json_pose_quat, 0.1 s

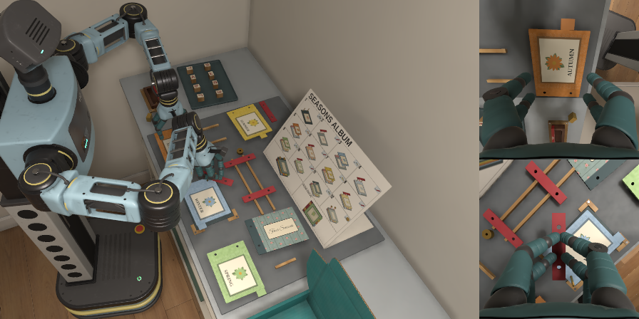R 485 -69 104, 34 -17 -92, -47 -88 -1, 0, tips 19 -5 131, 19 8 131, -19 11 131, -19 -12 131. L 358 147 101, 0 -1 -100, -96 -28 0, 80, tips 19 48 131, 19 -48 131, -19 -48 131, -19 48 131. Base. Camera 416 -797 1132, 12 60 -79, 99 -15 4
{"right": {"position": [0.485, -0.069, 0.104], "rotation": [0.040, 0.952, -0.237, 0.191], "gripper": 0.000, "thumb": [0.019, -0.005, 0.131], "index": [0.019, 0.008, 0.131], "middle": [-0.019, 0.011, 0.131], "ring": [-0.019, -0.012, 0.131]}, "left": {"position": [0.358, 0.147, 0.101], "rotation": [0.001, 0.800, -0.599, 0.003], "gripper": 0.080, "thumb": [0.019, 0.048, 0.131], "index": [0.019, -0.048, 0.131], "middle": [-0.019, -0.048, 0.131], "ring": [-0.019, 0.048, 0.131]}, "base": [0.000, 0.000, 0.000]}

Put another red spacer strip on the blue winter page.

{"right": {"position": [0.454, -0.077, 0.104], "rotation": [0.004, 0.981, -0.046, 0.190], "thumb": [0.019, -0.003, 0.130], "index": [0.019, 0.005, 0.129], "middle": [-0.019, 0.005, 0.129], "ring": [-0.019, -0.006, 0.129]}, "left": {"rotation": [0.001, 0.800, -0.599, 0.002], "thumb": [0.019, 0.049, 0.131]}}
